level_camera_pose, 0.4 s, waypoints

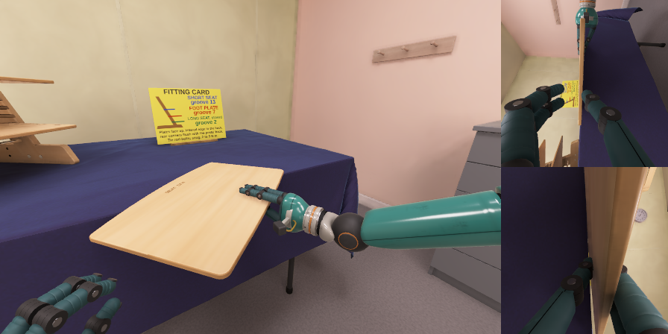R 2 249 469, -83 1 56, -1 -100 0, 3, tips 0 7 150, 12 27 158, -12 27 158. L -178 245 176, 30 1 95, 0 100 -1, 25, tips 0 4 152, 12 -38 147, -12 -38 147. Base. Head -26 19. Camera 242, 0 32 95, 100 0 0
R500562367417501556499400500003t500500500i500500500m500500500 L456561294530501595500600499025t500500500i500500500m500500500 B500500500 E500500

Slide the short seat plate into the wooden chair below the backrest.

R498562366415500553500400500000t500553451i500443478m500446481 L458563295530501595500600499025t500499500 B501500500 E495501
